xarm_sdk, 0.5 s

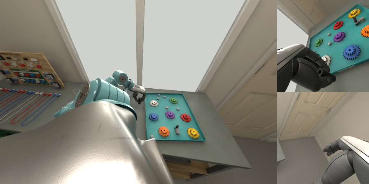R 459 -111 506, 0 0 -100, 100 0 0, 96, tips 15 -12 123, 21 106 124, 4 106 125. L 241 490 115, 0 0 -100, -100 2 0, 9, tips 15 -34 124, 24 -58 125, 6 -57 125. Base. Head 71 42. Camera 93 79 577, 24 71 -66, 95 -32 0
right.set_servo_cartesian([459.2, -111.1, 505.7, -179.9, 0.0, 90.0])
right.set_gripper_position(850)
right.move_thumb(15.0, -12.0, 123.1)
right.move_index(21.2, 105.6, 124.3)
right.move_middle(4.0, 106.3, 125.3)
left.set_servo_cartesian([240.8, 490.2, 114.6, -179.7, -0.2, -91.1])
left.set_gripper_position(78)
left.move_thumb(15.3, -33.8, 123.9)
left.move_index(23.8, -57.7, 125.0)
left.move_middle(6.4, -57.5, 125.0)
base.move(0.0, 0.0, 0.0)
head.move(71.2, 41.6)

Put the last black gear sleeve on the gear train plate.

right.set_servo_cartesian([459.2, -111.1, 505.6, -179.9, 0.0, 90.0])
left.set_servo_cartesian([195.2, 622.3, 149.6, -179.8, -0.1, -59.8])
left.set_gripper_position(0)
left.move_thumb(17.1, -48.3, 118.6)
left.move_index(22.2, -50.0, 122.1)
left.move_middle(5.5, -49.8, 122.2)
base.move(0.0, -0.1, 0.0)
